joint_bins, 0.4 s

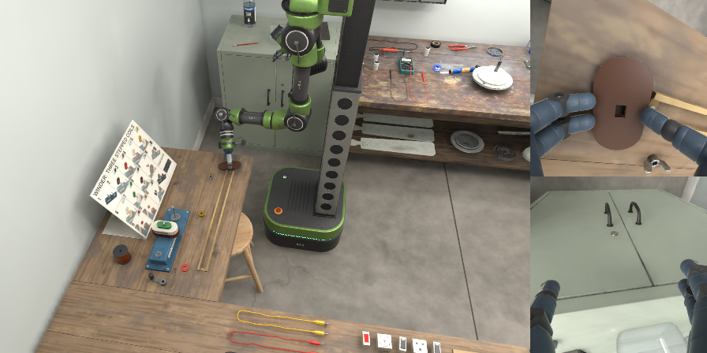R joints 53 -16 110 -38 -94 -52, 216 -531 848, 17 -37 -91, 98 12 13, 126, tips 0 -75 146, 12 74 147, -12 74 147. L joints -7 -7 90 -47 -104 -68, 370 289 788, -5 19 -98, -30 93 20, 43, tips 0 30 129, 12 -30 130, -12 -30 130. Torso joints 708. Base. Camera -21 1511 2175, 12 -64 -76, -99 -17 -1

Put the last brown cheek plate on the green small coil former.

128 128 128 128 128 128 255 128 128 128 128 128 128 128 128 128 129 126 138 126 123 121 57 128 128 128 128 128 128 128 128 128 128 128 128 128
